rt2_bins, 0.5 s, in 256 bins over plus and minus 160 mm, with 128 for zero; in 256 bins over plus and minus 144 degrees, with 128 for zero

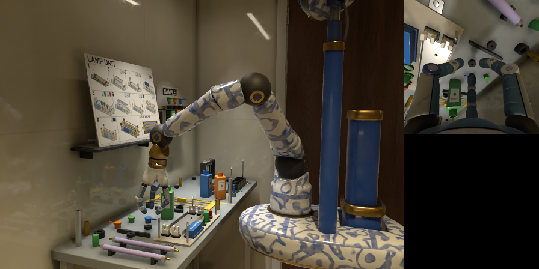R 489 226 93, 19 -6 -98, 98 0 19, 33, tips 0 -25 147, 21 12 146, -21 12 146. Base. Camera -36 1140 430, 35 -93 -8, -94 -35 0

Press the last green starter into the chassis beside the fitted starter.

0 191 203 122 131 126 127 195 128 128 128 128 128 128 128 128 128 128 128 128
